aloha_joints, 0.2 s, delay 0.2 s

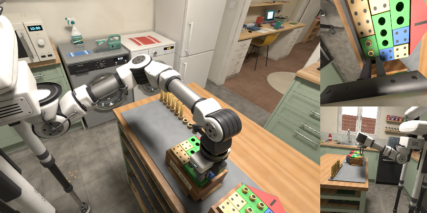R joints 1 109 88 93 71 90 -3, 587 -403 119, 0 -1 -100, 100 -2 0, 14. Torso joints 607. Base. Camera 316 -536 606, 45 63 -63, 83 -55 4
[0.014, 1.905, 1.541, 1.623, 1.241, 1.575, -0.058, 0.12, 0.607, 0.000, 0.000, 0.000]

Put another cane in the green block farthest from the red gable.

[0.014, 1.905, 1.541, 1.624, 1.241, 1.574, -0.058, 0.24, 0.607, 0.000, 0.000, 0.000]
